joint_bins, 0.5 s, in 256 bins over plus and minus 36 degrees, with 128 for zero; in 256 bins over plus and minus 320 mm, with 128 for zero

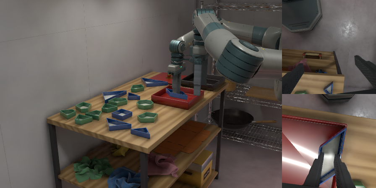R joints 98 29 -106 97 -85 77 -102, 623 -133 75, 0 0 -100, 21 98 0, 26. L joints 112 64 -85 130 -67 102 -111, 419 320 267, 0 0 -100, 0 100 0, 128. Torso joints 627. Base. Camera 234 1479 637, 33 -89 -33, -94 -34 -1

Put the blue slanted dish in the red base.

116 127 125 125 119 119 128 67 128 128 128 128 128 128 128 255 128 128 128 128
